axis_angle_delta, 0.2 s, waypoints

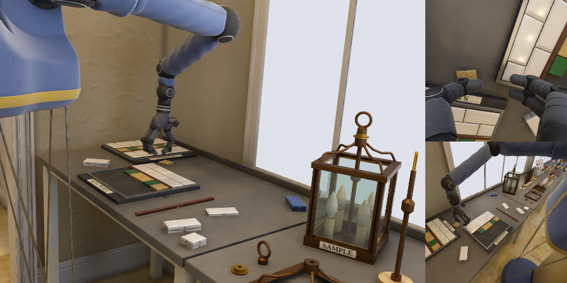R 742 9 62, -12 1 -99, -99 8 12, 47, tips 0 -36 158, 15 34 160, -15 34 160. Base. Camera -726 -1179 553, 83 52 -22, 54 -84 6

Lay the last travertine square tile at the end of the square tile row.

position: 4.4 0.6 -0.4; rotation: 0.04 0.66 0.75 4.3; gripper: 4.8; thumb: 0.0 0.0 0.0; index: 0.0 0.0 0.0; middle: 0.0 0.0 0.0
base: 0.0 0.0 0.0
